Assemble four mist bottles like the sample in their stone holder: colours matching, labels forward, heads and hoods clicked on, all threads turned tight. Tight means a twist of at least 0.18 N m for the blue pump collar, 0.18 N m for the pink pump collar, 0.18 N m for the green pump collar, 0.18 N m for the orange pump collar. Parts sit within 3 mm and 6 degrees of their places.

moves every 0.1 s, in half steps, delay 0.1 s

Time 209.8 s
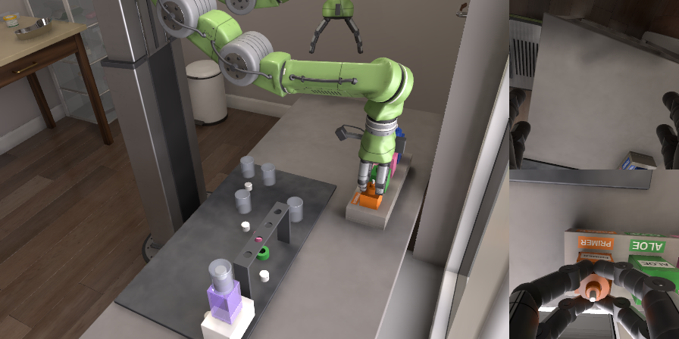C536 R558648435500600500543500590000t519493645i518507645m482508645r482492645e491585473 L557621574497599483598500483126t518574647i518426647m482426647r482574647e486582594

R496498502500540500500
R496498502499540498500
R497498499500540500500
R497496499500540500500
R497496499500538500500
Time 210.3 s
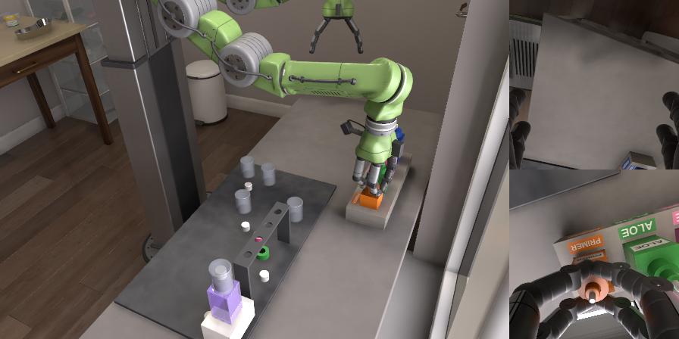C536 R558648435500600500571500570000t519494645i518504644m482508645r482494645e490585474 L557622574497599483598500483126t518574647i518426647m482426647r482574647e486582594

R497496499498530501500
R497496499498522501500
R498498501500498500500
hold
hold
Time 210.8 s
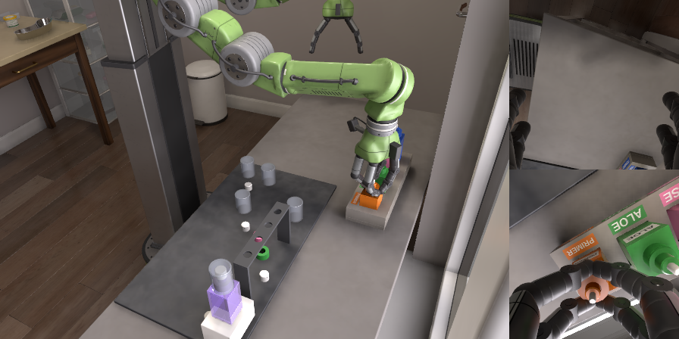C536 R558648435500600501583500556000t519494644i518504643m482508645r482494645e491585473 L557621574497599483598500483126t518574647i518426647m482426647r482574647e486582594

hold
hold
R496494500499486498500i500489495
R495492498497470499500t499504498i500493497m500489495r500509496
R497492499497470499500t499494501i500505501m500502500r500496500
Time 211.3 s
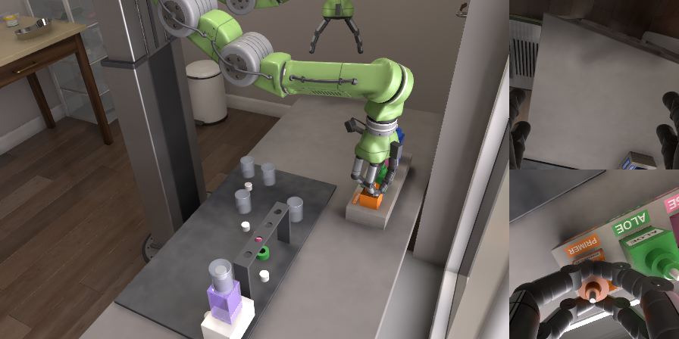C536 R558648435500600501577500564000t519495644i518505644m482507645r482494645e491585473 L557622574497599483598500483126t518574647i518426647m482426647r482574647e486582594

R498496501499478498500t499487502i500513502m500511501r500489501
R498498501500488500500t499486502i500515503m500513502r500488501
Rt499487502i500514503m500512502r500490501
Rt499492501i500505501m500505501r500492501
R496500502t500499500m500501500r500498500
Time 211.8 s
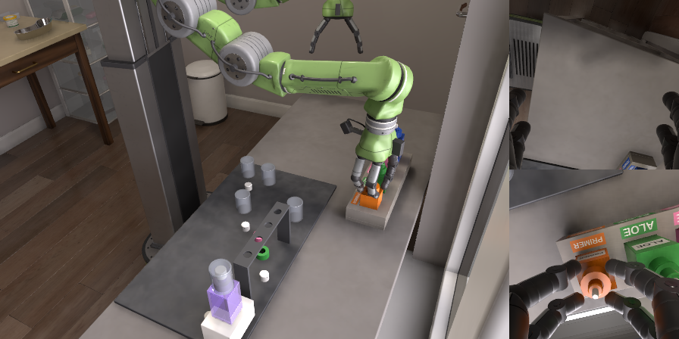C536 R558647435500600500568500574024t518479647i518520647m482519647r482481646e490585474 L557621574497599483598500483126t518574647i518426647m482426647r482574647e486582594

Rt500502500i500499500r500501500
Rt500503500m500499500
hold
hold
R499498503
hold
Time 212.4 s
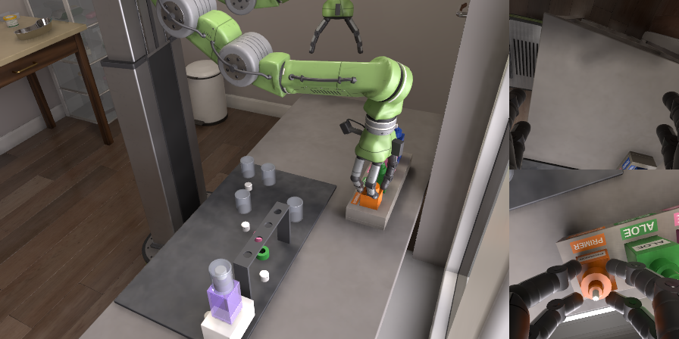C536 R557648435500600500568500574022t518481647i518519647m482519647r482481646e490585474 L557621574497599483598500483126t518574647i518426647m482426647r482574647e486582594

hold
hold
R498472501499500498500
R494446505498500496500t500498500i500501500m500502500r500499500
R480428517490498489500
R457428534481498481500t500497500i500502500m500503500r500498500
